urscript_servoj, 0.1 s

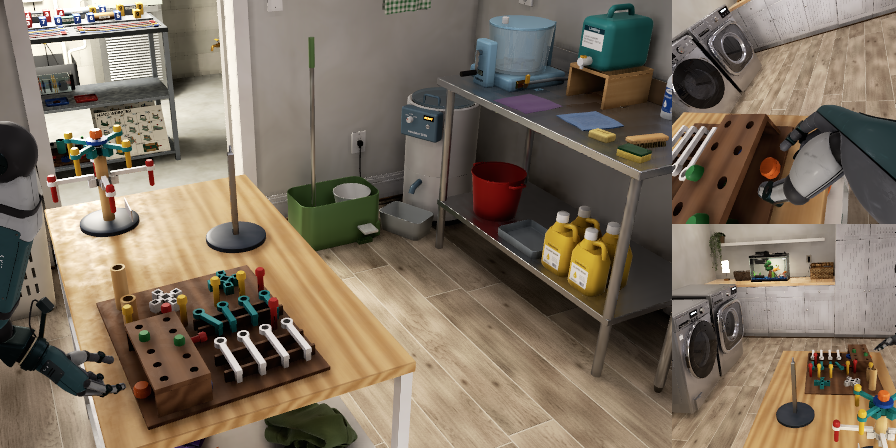R joints 38 64 137 -74 90, 410 -234 81, 87 8 -48, -12 -92 -37, 32, tips 15 14 125, 15 78 125, 6 44 74. Torso joints 778. Base. Camera 21 -1357 978, 58 68 -46, 76 -65 0
servoj([0.6685, 1.1227, 2.3995, -1.2998, 1.5759])
rq_move(170)
set_thumb([0.015, 0.014, 0.125])
set_index([0.015, 0.078, 0.125])
set_middle([0.006, 0.044, 0.074])
set_torso([0.778])
set_base([0.000, 0.000, 0.0000])

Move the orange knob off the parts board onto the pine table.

servoj([0.6898, 1.1095, 2.3576, -1.2514, 1.2412])
rq_move(178)
set_thumb([0.015, 0.016, 0.125])
set_index([0.015, 0.075, 0.125])
